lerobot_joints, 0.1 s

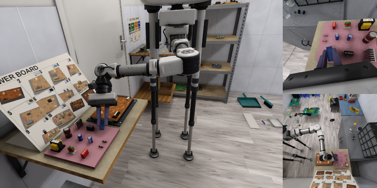R joints -11 89 96 103 137 93 -101, 776 -305 39, 70 10 -71, 13 -99 -1, 18. Torso joints 637. Base. Camera 1258 -48 437, -87 -16 -47, -15 99 -6
{"j1.pos": -10.9, "j2.pos": 88.6, "j3.pos": 95.7, "j4.pos": 103.1, "j5.pos": 136.6, "j6.pos": 93.5, "j7.pos": -100.5, "grip.pos": 16, "t1.pos": 636.6, "forward.pos": 0.0, "left.pos": 0.0, "turn_left.pos": 0.0}

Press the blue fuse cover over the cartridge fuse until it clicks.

{"j1.pos": -15.4, "j2.pos": 90.4, "j3.pos": 94.6, "j4.pos": 111.9, "j5.pos": 133.7, "j6.pos": 92.3, "j7.pos": -98.2, "grip.pos": 9, "t1.pos": 637.3, "forward.pos": 0.0, "left.pos": 0.0, "turn_left.pos": 0.0}
